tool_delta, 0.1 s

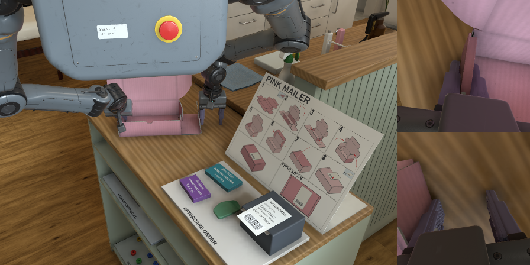R 53 787 1241, -1 99 10, 100 0 7, 59. L -280 774 1246, -5 76 65, 100 0 7, 13. Base. Camera 801, 0 56 83, 100 -1 0

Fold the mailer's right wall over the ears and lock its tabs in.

R500495495500500500501 L493501505500502500491 B500500500
